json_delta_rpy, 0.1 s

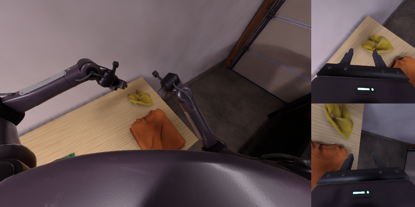R 542 -65 1079, 50 0 -87, 68 -62 39, 60. L 592 223 1082, 57 0 -82, -28 -94 -20, 60. Base. Head 0 58. Camera 127 -5 1594, 52 0 -85, 0 -100 0

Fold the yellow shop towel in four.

{"right": {"position": {"x": -0.3, "y": 1.9, "z": 0.2}, "rotation": {"roll": -0.2, "pitch": 0.0, "yaw": 0.0}}, "left": {"position": {"x": -0.3, "y": 1.9, "z": -0.2}, "rotation": {"roll": -0.2, "pitch": 0.0, "yaw": 0.0}}, "base": {"forward": -0.2, "left": 0.4, "turn_left": 0.0}}
